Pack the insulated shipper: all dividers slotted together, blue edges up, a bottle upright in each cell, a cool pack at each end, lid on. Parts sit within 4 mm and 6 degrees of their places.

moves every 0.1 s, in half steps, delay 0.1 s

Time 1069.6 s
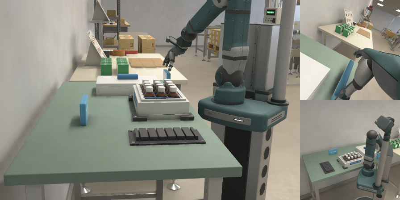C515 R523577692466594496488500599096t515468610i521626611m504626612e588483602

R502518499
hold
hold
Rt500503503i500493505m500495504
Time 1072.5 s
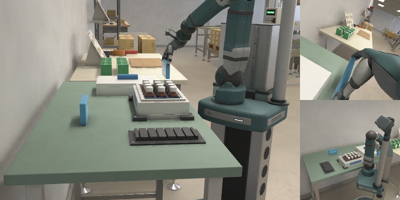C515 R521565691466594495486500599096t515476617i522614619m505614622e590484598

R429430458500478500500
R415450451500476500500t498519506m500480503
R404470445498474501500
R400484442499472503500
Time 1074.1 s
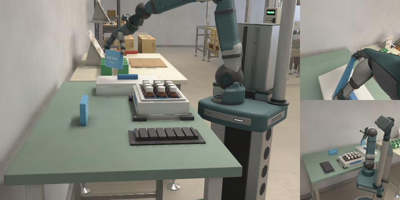C515 R459551654473593477435500576096t515475617i522613619m505613623e573484611

hold
hold
Ri499474507
R499500498
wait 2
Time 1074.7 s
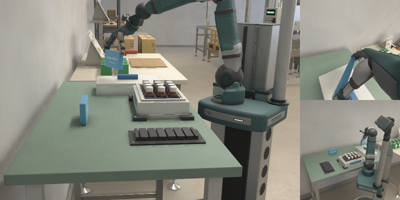C515 R458551654473593477435500576096t515475617i522613620m505613623e573484611

R502498499
hold
B499500503
B494500509
Rt498516505m500479503 B487500519
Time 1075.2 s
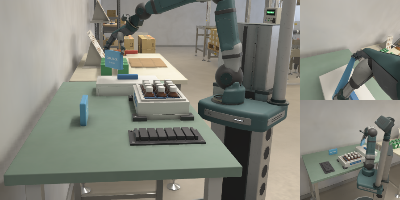C515 R459551653473593476435500576096t515475617i522613620m505613623e573484611

B480500528
R500498500 B474499538
B469499547
R502498499 B463498554
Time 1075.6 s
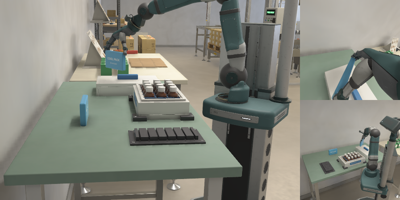C515 R461551647475593474428500569096t516475617i522613620m504613623e579484616

R502498499500500500500 B458498561
Ri499473506m500478503 B454497567
B451497573
B448496576
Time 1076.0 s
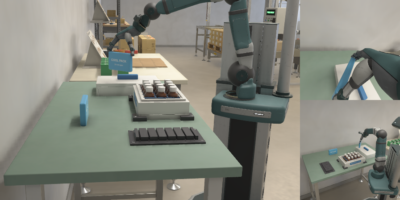C515 R469551637481593470416500554096t516475617i521613620m504612623e589484627

B446496579
B445496580
R499500498 B444496580
B445496580
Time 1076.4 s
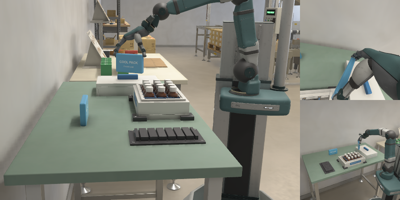C515 R481551626488593466405500533096t516475617i521613620m504612623e600484645

B447496578
B449496574
B452496569
R500498500 B456497564
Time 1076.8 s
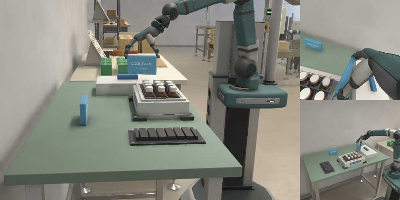C515 R496551617498593464400500507096t516475617i521613620m504612623e606484669

B461497556
B466498549
B471498541
R500498500 B477499532
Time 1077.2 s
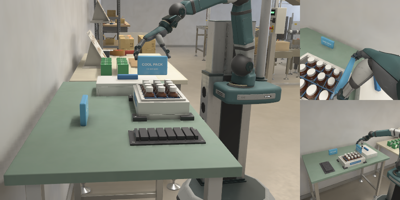C515 R505551615503593464400500493096t516475617i521613620m504612623e607484680

B483499523
R500500500t496516505i500473506m501479502 B491499514
R498500501
hold
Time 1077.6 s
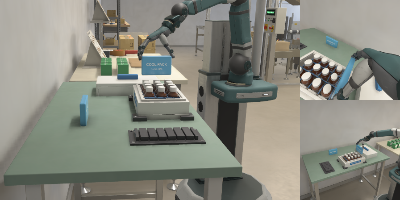C515 R508551615505593464401500487096t516475617i522613620m504612623e607484687

hold
R500498500
hold
hold
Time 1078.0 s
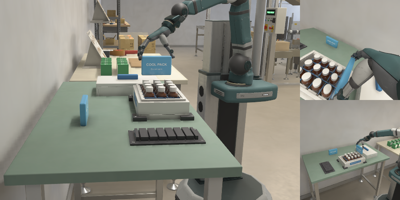C515 R508551614505593464401500487096t516475617i522613620m505612623e607484687

hold
hold
B500500500
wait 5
Ri499472506
R499498503
hold
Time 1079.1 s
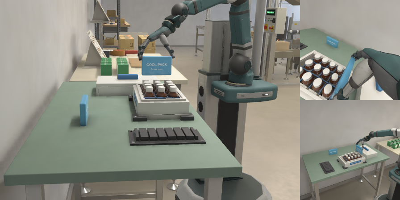C515 R508551614505593464401500487096t516475617i522613620m505612623e607484687

hold
hold
R499516506499500503500
R498532511
R498540508499500503500
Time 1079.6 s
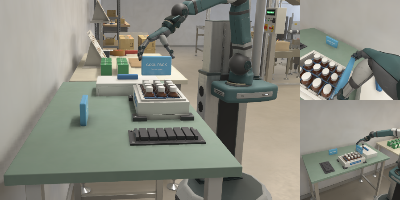C515 R508552615504593464401499487096t516475617i522613620m505612623e607484687

R499540503
R501532502
R499522503
R499512506500502500500
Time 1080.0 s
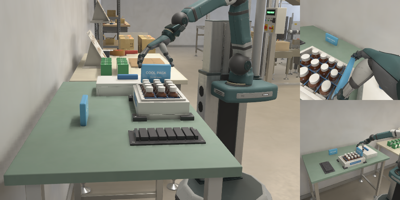C515 R508560616503593464401498487096t516475617i522613620m505612623e605484686

R500508507
R499512506
R499516503
R500512500
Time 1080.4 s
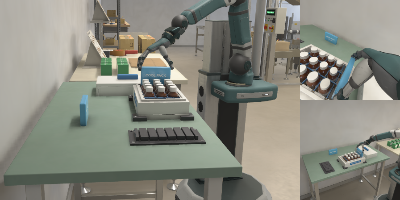C515 R508563617502593464401498488096t516475617i522613620m505612623e605485686

hold
hold
R501518502
R500536500
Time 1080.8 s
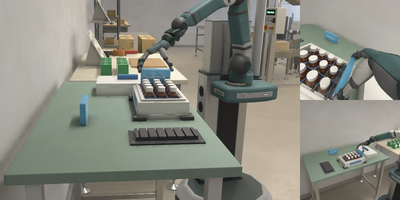C515 R508565617502593464401498488096t516475617i522613620m505612623e604485686

R502544499
R502540499
R501526502
R500514500t502513505i499478505m500485502
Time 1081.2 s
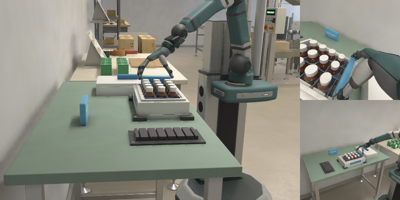C515 R508574617503593464401498488096t516475617i522613620m505612623e601486684

Rt498504502i500493503m500495501
Rt498499499i500501499m500501499
Rt501497498i500503498m500503498
Rt499496497i500504497m500504497
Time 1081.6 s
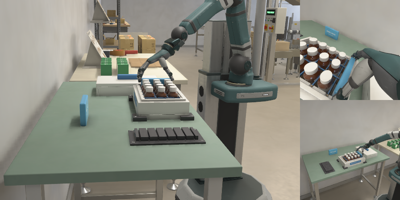C515 R508575617503593464401498488096t517473616i522615619m505614623e600486683

Rt498494494i499509493m500511490
Rt496496495i499507495m500509492
Rt499501499m500505495
Rt500503502
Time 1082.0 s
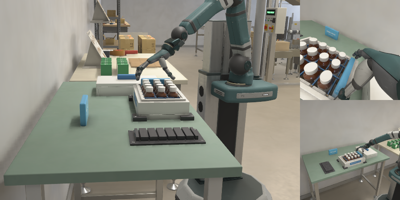C515 R508575617503593464401498488096t515467610i521622613m505623614e600486683

hold
Ri500499500
hold
Rm500499501
R500498500
R500484500
R500470500
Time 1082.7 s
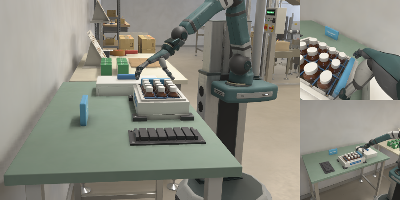C515 R508574617502593464401498488096t515470612i521622613m505623614e601486684

R501466502
R500470500
R499482498
hold
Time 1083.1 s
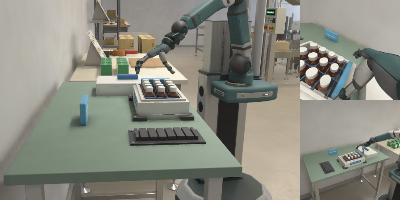C515 R508568617502593464401498488096t515470612i521622613m505623614e603485685

R500498500
hold
hold
Rt500502501i499498502m499493502
Rt500506505i497493506m499463502
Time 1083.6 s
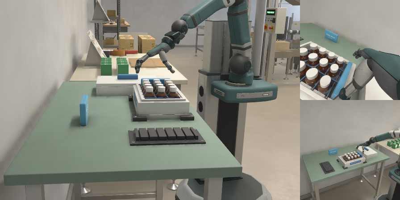C515 R508568617502593464401498488096t515470613i521622613m504623615e603485685

Rt500512508i495487509m500433484
Rt497515508i495486508m502436465
Rt501511506m503462461
Ri499495502m502487476
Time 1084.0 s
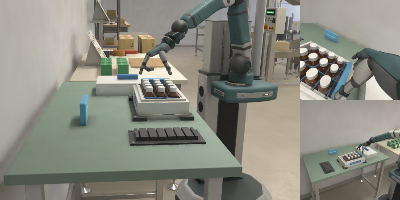C515 R508568617502593464401498488081t514484621i516609622m505551591e603485685

Rt501502501
Rm500499496
hold
hold
hold
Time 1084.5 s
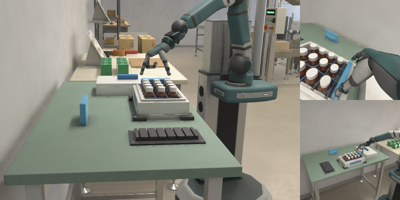C515 R508568617502593464401498488073t515487623i515606623m506544574e603485685

R473500491507494503500t500505501i500492502
R441500483515486505500t500512502i500481502
R415502477520480506500t500516501
R403500473523478506500t500513500i500488500
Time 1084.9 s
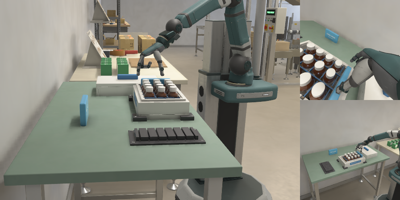C515 R497568614503596473402497479053t515499625i515589625m506544574e594488680

R398498471524476508500t500510500i500488500
R396500473524474508500t500513500i500488500
R398500471524474508500t500513500i500488500
R401500474522474507500t500511500i500495500
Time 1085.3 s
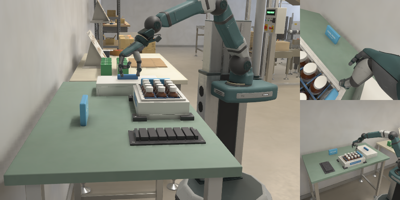C515 R478568609502599490407498463034t515512625i515577625m506544574e580495673

R418504477517478508500t499500500i500499500
R440504485513484506500t500505499i500491498m500500499
R468502492t500503500i500497500m501500500
R489500498501498502500t501504500m500500501
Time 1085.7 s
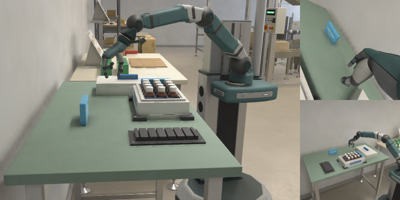C515 R462569605499600502414501449023t515519624i515570625m506544573e564509665

Rt501507499i501495499m500500501
Rt501518496i502483495m500500497
Rt499500500i500502500m500500501
Rt499494501m500500501 B504500498
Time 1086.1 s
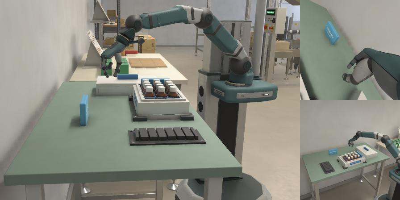C515 R461569605499600502414500449006t516531622i517560622m506544573e563511664

Ri498511503 B511500495
B520500491
B528500488
B535500484
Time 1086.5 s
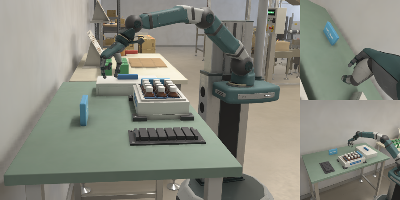C515 R461569602499600502413500451021t515522624i515572626m506544574e564511658

B542499481
B549499477
R500500500 B555499476
R500500500 B560499474
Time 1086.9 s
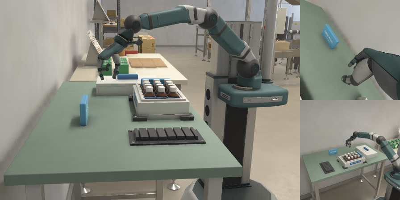C515 R460569594499600502410500456021t515522624i515572626m506544574e565510647

B564498471
B567498468
B569498468
B571498468
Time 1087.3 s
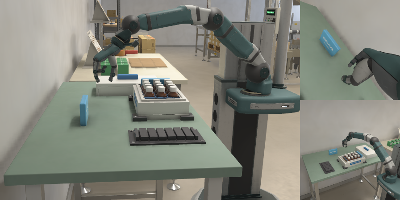C515 R457569579499600503406500466021t515522624i515572626m506544574e567510619

B572498468
B571498468
B569498468
R499500503 B567498469
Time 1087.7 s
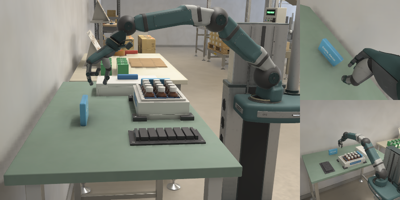C515 R453569567499600503403500474021t515522624i515572626m506544574e567510600

B564498471
B560498473
B555498475
R500500500 B549499479
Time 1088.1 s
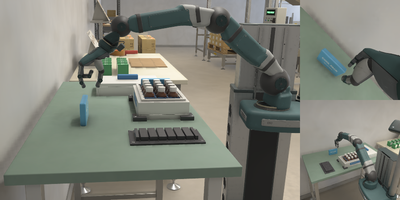C515 R448569556500600503402500483021t515522624i515572626m506544574e564510578

B542499482
B535499484
R501500502 B528499487
B520499492
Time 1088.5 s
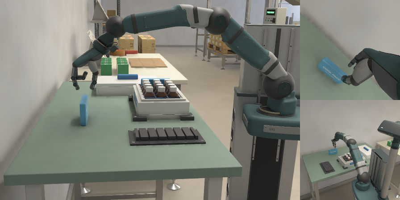C515 R445569549500600503401500488021t515522624i515572626m506544574e561511563

B512500496
hold
hold
hold
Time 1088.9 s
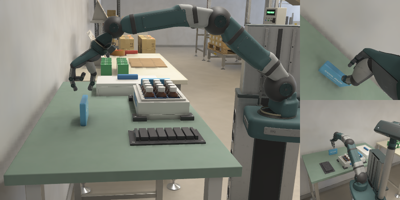C515 R444569545500600503401500489021t515522624i515572626m506544574e560510558

hold
hold
B500500500
hold
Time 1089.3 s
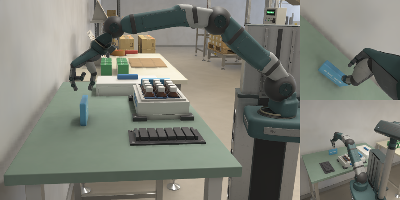C515 R444569546500600503401500489021t515522624i515572626m506544574e560510558

hold
hold
R504520492500498500500
R510542486
R507548488
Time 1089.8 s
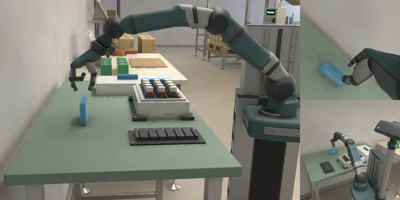C515 R445572545500600503401500488021t515522624i515572626m506544574e561510558

R502544496t500504500i500493499
R501530497
R502516499t500504501i500494500
R500504500t500504500i500496500
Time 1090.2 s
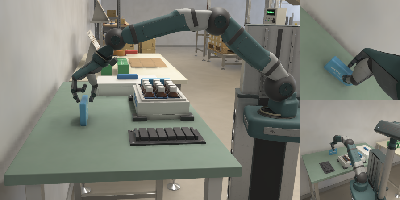C515 R445580544500600502401500488015t515525624i515566625m506544574e560511557

Rt500504500i500496500
Rt500505500i500494500
Rt500504500
Rt500501500i500498500
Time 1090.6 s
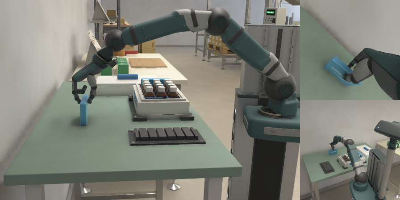C515 R445580544500600502401500488009t515529625i515563626m506544574e560511557

Rt501505498i501494498m500500499
R500498500t501511497i502489496m500500497
R502482499t501513496i502487495
R500462500m500500497
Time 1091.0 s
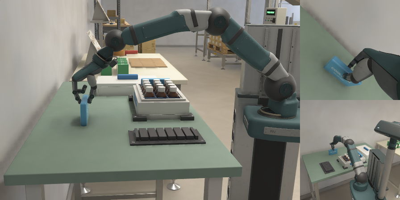C515 R445580544500600503401500488008t515529624i516561625m506544572e560511557

R501432502t501514496i502488496m500500497
R501412504m500500497
R499398510500502500500m500500497
R500398519
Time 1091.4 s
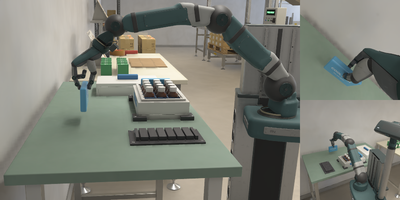C515 R445565544500600503401500488007t515530624i516561625m506544569e562509558

R500422529500504500500m500500497
R500450533500506500500
R499476524m500500497
R499490510500502500500
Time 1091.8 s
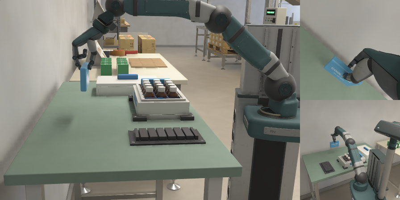C515 R445550550500600502400500492007t515530624i516561625m507544566e562509559

Rm500501498
R500500500
hold
hold
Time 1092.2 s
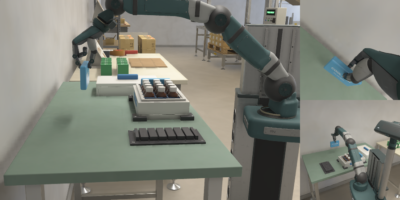C515 R445550551500600502400500492008t515530624i516561625m507545564e561509560

hold
R502500499
hold
hold
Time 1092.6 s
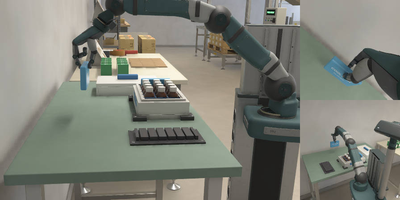C515 R445550551500600502400500492008t515530624i516561625m507545564e562509560

hold
B503500503
B510500510
B522500521
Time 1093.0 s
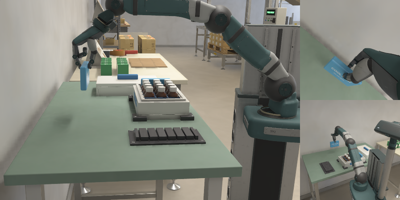C515 R445550549500600502400500491008t515530624i516561625m507545564e562509559

R501498494 B533501532
B544502542
R501498497 B552502549
R501498497 B559503553
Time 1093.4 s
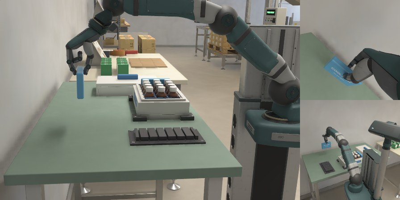C515 R448550515500600502402500481008t515530624i516561625m507545564e562509540

B563503559
B566504561
B567504562
B565504559
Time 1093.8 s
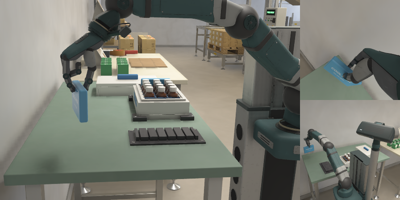C515 R461550457499600502407500464008t515530624i516561625m507545564e568509504

B561503555
B555503549
Rt503514496m500500499 B547502543
B538502535
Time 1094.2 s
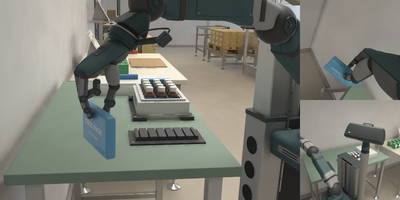C515 R482550406499600502414500449008t515530624i516561625m507545563e581509469

B528501525
R499498503 B516501513
R498498504 B506501502
B504501493
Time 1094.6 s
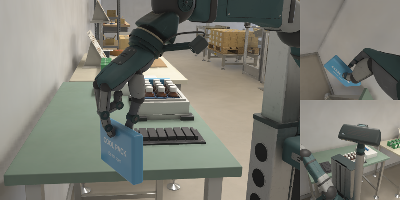C515 R492550388499600502417500444008t516530624i516561625m507545563e589509453

R501498502 B509500484
B515500473
R500498500t500514496 B521500463
B526499454
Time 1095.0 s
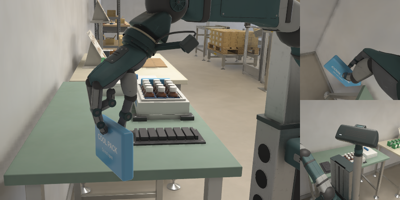C515 R487550392499600502414500449008t516530624i516561625m507545563e588509452

B531499444
R500500500 B535498437
B538498431
B541497426
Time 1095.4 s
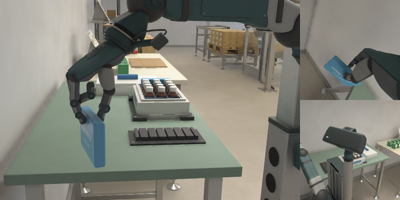C515 R476550405499600502407500464008t515530624i516561625m507545563e585509447

R500498500 B544497422
B546497418
B547496417
B547496416
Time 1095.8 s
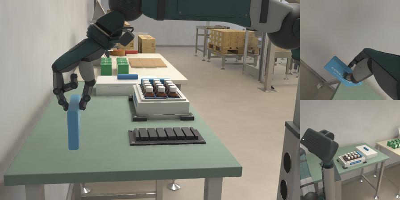C515 R463550426500600503401500486008t515530624i516561625m507545563e580509442

B547496418
B545496422
B543496425
B541497430
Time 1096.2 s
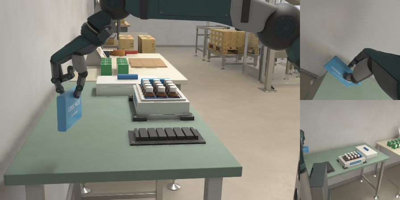C515 R456550451500600503401500511008t515530624i516561625m507545563e573509438

B538497437
B534498443
R501498502 B530498450
B525498458
